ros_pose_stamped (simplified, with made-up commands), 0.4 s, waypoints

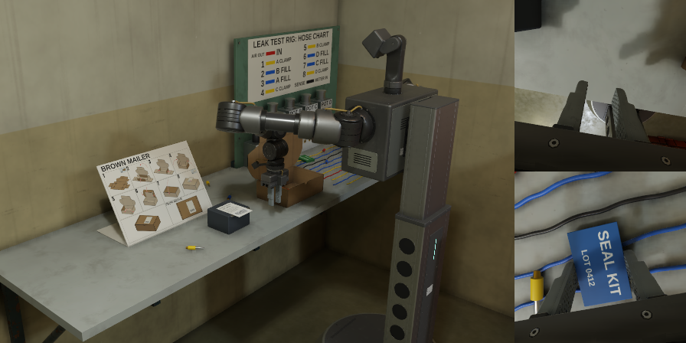R 596 -639 816, 35 -1 -94, -2 -100 1, 54. L 364 264 881, 0 0 -100, 0 -100 0, 30. Base. Camera -905 1781 1721, 63 -70 -34, -74 -67 1
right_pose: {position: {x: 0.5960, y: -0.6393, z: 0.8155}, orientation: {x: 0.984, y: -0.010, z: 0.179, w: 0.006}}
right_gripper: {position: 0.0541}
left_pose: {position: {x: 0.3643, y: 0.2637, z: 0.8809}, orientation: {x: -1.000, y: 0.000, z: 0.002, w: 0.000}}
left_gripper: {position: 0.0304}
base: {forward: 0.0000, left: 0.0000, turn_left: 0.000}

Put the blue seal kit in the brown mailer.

right_pose: {position: {x: 0.5947, y: -0.6377, z: 0.8825}, orientation: {x: 0.984, y: -0.010, z: 0.179, w: 0.006}}
right_gripper: {position: 0.0479}
left_pose: {position: {x: 0.3645, y: 0.2636, z: 0.8809}, orientation: {x: -1.000, y: 0.000, z: 0.002, w: 0.000}}
